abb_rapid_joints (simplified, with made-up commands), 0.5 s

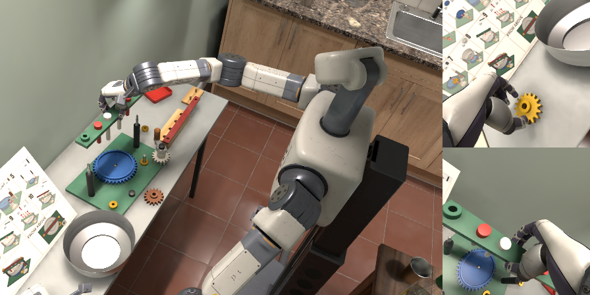R joints 82 4 -70 70 40 -88 62, 679 47 307, 3 -1 -100, 100 -6 3, 35, tips 16 22 124, 24 72 125, 7 72 125, -10 43 56, -22 42 51. L joints 29 52 -14 51 82 -60 -55, 569 569 47, 0 0 -100, -92 40 0, 26, tips 15 -19 124, 15 -75 125, 7 -44 74, -10 -40 66, -22 -39 59. Torso joints 765. Base. Camera 154 828 1227, 14 -66 -74, -91 -38 17
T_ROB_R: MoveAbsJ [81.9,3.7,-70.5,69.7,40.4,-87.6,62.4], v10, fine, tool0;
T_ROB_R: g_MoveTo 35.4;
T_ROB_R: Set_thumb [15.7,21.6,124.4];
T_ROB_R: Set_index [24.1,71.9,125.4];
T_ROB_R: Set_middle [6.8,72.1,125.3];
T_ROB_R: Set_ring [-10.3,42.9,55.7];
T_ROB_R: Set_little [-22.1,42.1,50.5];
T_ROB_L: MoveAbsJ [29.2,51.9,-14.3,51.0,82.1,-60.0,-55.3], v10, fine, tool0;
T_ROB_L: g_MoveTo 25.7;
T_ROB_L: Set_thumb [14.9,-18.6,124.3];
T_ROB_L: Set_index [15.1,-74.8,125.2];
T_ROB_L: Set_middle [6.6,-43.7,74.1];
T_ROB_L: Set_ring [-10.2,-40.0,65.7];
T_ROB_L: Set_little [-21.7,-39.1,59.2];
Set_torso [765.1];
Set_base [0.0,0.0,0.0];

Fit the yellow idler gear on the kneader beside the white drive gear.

T_ROB_R: MoveAbsJ [82.0,3.7,-70.4,69.9,40.5,-87.8,62.4], v10, fine, tool0;
T_ROB_R: g_MoveTo 20.4;
T_ROB_R: Set_thumb [21.1,64.6,106.4];
T_ROB_R: Set_index [21.2,48.0,117.5];
T_ROB_R: Set_middle [5.5,50.8,117.1];
T_ROB_R: Set_ring [-10.5,43.2,55.6];
T_ROB_R: Set_little [-21.4,41.3,51.0];
T_ROB_L: MoveAbsJ [29.2,50.1,-14.2,48.3,82.1,-58.6,-57.7], v40, fine, tool0;
T_ROB_L: g_MoveTo 20.4;
T_ROB_L: Set_thumb [15.0,-23.8,123.8];
T_ROB_L: Set_index [15.1,-70.3,124.7];
T_ROB_L: Set_middle [5.6,-43.7,74.1];
T_ROB_L: Set_ring [-10.2,-40.2,65.2];
T_ROB_L: Set_little [-21.5,-39.9,58.9];
Set_base [0.0,0.1,0.0];
